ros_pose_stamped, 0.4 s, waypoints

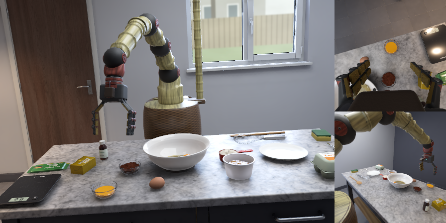R 834 -233 1096, 29 -8 -95, -25 -97 0, 121. Camera 1870 -33 1401, -98 0 -22, 2 100 -6
pose: {position: {x: 0.8340, y: -0.2327, z: 1.0956}, orientation: {x: 0.980, y: -0.123, z: 0.153, w: 0.020}}
gripper: {position: 0.1210}

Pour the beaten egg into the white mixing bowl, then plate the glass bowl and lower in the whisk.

pose: {position: {x: 0.8881, y: -0.2561, z: 1.0186}, orientation: {x: 0.972, y: -0.142, z: 0.184, w: 0.027}}
